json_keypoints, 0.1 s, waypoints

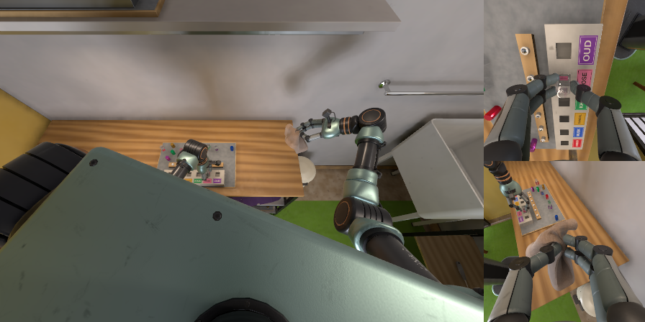R 581 -51 290, 0 79 -62, 100 0 0, 0, tips 0 -12 144, 12 6 146, -12 6 147. L 336 304 68, 0 0 -100, -95 -32 0, 14, tips 0 15 145, 12 -15 146, -12 -18 146. Base. Head 22 64. Camera 108 23 865, 40 16 -90, 37 -93 0
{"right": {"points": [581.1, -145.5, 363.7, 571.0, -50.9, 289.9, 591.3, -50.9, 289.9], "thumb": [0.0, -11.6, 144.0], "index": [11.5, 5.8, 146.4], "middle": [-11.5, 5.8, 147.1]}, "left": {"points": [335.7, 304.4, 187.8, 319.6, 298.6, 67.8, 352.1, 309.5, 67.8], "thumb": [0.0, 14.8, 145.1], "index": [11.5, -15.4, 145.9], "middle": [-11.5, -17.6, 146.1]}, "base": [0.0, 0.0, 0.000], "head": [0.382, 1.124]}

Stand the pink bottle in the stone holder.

{"right": {"points": [582.1, -144.5, 363.8, 571.2, -50.6, 289.2, 591.8, -50.4, 289.2], "thumb": [0.0, 16.4, 127.3], "index": [11.5, -16.8, 133.8], "middle": [-11.5, -18.3, 132.6]}, "left": {"points": [336.5, 305.2, 186.7, 326.7, 300.7, 66.7, 346.4, 307.3, 66.7], "thumb": [0.0, 12.8, 144.1], "index": [11.5, -14.0, 145.4], "middle": [-11.5, -16.2, 145.6]}, "head": [0.381, 1.124]}
